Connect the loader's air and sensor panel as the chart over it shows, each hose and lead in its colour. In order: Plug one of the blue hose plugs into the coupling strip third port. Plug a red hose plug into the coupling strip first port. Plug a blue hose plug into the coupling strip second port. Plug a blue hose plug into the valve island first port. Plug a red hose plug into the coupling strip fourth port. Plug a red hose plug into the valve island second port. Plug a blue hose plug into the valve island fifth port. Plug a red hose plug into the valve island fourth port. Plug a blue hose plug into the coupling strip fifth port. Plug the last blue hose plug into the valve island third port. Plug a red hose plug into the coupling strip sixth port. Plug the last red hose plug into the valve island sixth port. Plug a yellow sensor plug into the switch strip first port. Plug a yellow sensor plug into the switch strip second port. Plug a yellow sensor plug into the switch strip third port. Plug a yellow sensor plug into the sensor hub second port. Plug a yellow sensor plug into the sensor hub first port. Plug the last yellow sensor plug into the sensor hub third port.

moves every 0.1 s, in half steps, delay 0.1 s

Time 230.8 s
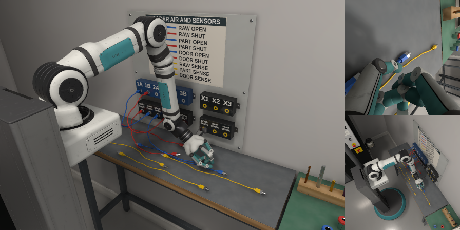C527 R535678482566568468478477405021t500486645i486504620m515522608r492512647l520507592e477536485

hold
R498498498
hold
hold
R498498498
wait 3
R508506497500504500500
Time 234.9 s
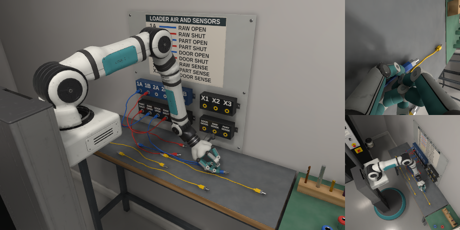C527 R542685480563568462471474408012t500492644i486504620m515522608r496507646l520507592e482545483

Rt500486503r494506501
Rt500486502r494506500
Rt500488501r497503500
Rt500486501r500501500
Rt500490500
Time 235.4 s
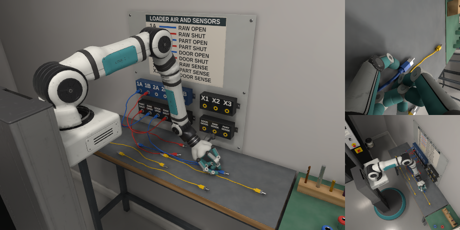C527 R543685480563568462471474408031t500474645i486504620m515522608r490514647l520507592e482545483

Rt500494500
Rr501499500
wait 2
R498494498
R496488499
R493484503t500498500
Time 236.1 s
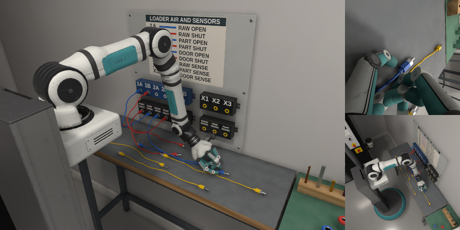C527 R542684480563568462471474408032t500470645i486504620m515522608r491513647l520507592e481544483

R489484504
R490490503r499500500
R496496499
hold
hold
